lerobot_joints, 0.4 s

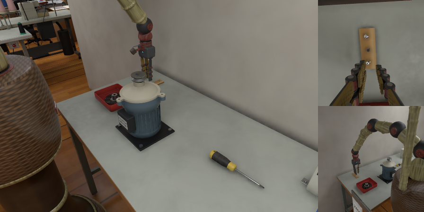R joints -22 62 16 66 0 37 10, 687 264 69, -1 -1 -100, 21 -98 1, 24. Torso joints 377. Base. Camera 278 -806 623, 33 76 -55, 90 -43 -5
{"j1.pos": -21.9, "j2.pos": 62.0, "j3.pos": 15.7, "j4.pos": 65.8, "j5.pos": -0.3, "j6.pos": 36.8, "j7.pos": 9.9, "grip.pos": 18, "t1.pos": 377.0, "forward.pos": 0.0, "left.pos": 0.0, "turn_left.pos": 0.0}

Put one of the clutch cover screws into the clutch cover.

{"j1.pos": -22.1, "j2.pos": 63.9, "j3.pos": 15.7, "j4.pos": 64.1, "j5.pos": 0.1, "j6.pos": 36.2, "j7.pos": 9.3, "grip.pos": 18, "t1.pos": 377.1, "forward.pos": 0.1, "left.pos": 0.0, "turn_left.pos": 0.0}
